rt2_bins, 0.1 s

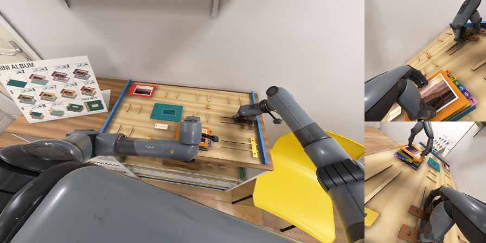R 619 -153 16, 0 0 -100, -1 100 0, 16, tips 17 23 107, 26 69 109, 6 44 75, -13 40 67. L 439 72 70, 0 0 -100, -98 -20 0, 58, tips 16 -9 124, 27 -82 125, 6 -85 125, -15 -78 121. Base. Head 19 56. Camera 118 23 644, 53 18 -83, 32 -95 0

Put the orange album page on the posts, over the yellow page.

0 128 128 128 128 128 128 211 128 128 128 128 128 128 128 128 128 128 128 128 128 128 126 128 128 128 141 128 128 128 128 128 128 128 128 128 128 128 128 128 128 128 128 128
